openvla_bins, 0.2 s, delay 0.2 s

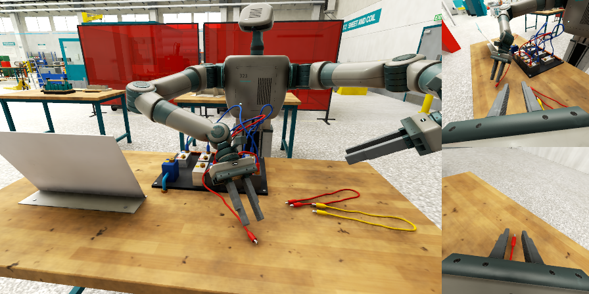R 83 190 621, 34 86 -37, -89 16 -44, 34. L 324 20 576, -73 37 58, 47 -33 81, 34. Base. Camera 1327, 0 -93 -36

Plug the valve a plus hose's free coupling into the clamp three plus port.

128 128 128 128 128 128 69 128 128 128 128 128 128 68 128 128 128
